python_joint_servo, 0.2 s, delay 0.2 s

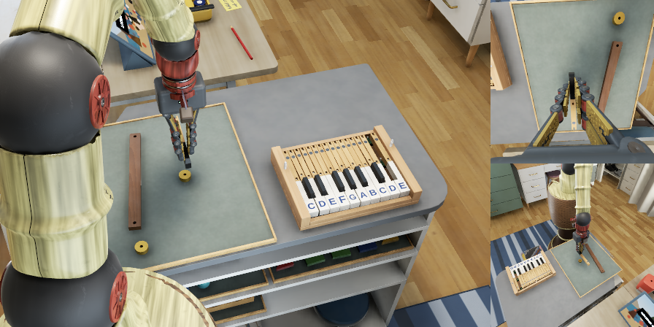R joints 7 21 39 91 2 30 -25, 562 -60 856, -1 1 -100, -28 96 1, 10. Torso joints 252. Base. Camera -278 -196 1754, 66 1 -75, 2 -100 1
arm.servo_j([0.121, 0.362, 0.678, 1.588, 0.029, 0.516, -0.433])
arm.gripper.move(0.010)
torso.move(0.252)
base.move(0.000, 0.000, 0.000)

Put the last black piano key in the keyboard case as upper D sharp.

arm.servo_j([0.321, 0.425, 0.647, 1.510, 0.006, 0.560, -0.614])
arm.gripper.move(0.000)
